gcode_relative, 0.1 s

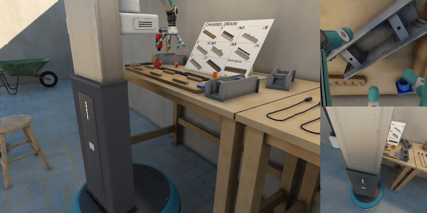R 705 342 981, 0 0 -100, 92 40 0, 96, tips 0 -56 147, 112 -37 130, 33 45 146, -33 45 146, -113 -37 129. Base. Camera -501 -833 1100, 64 69 -34, 73 -68 -1

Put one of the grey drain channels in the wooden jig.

G91 G1 X0.3 Y0.8 Z-5.3 A0.0 B0.0 C0.0 S96.3
